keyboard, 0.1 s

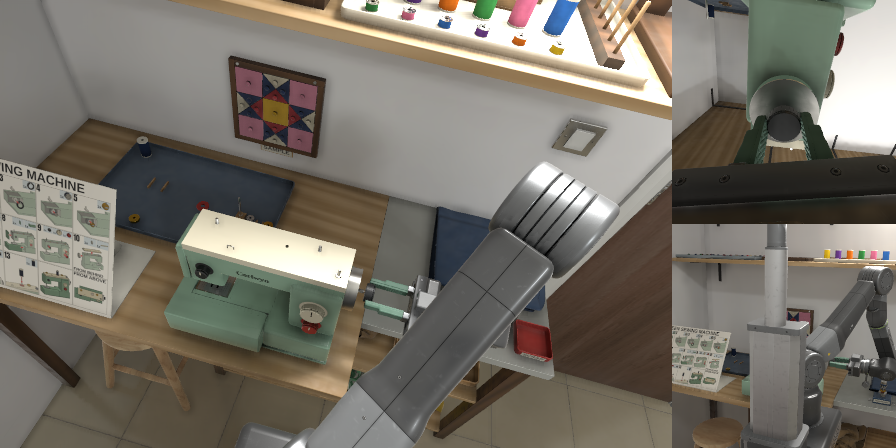R 154 687 401, -97 0 24, -24 21 -95, 35. Base. Camera 892, 9 77 63, 99 -12 0

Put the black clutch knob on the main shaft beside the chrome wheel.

> a1 x5
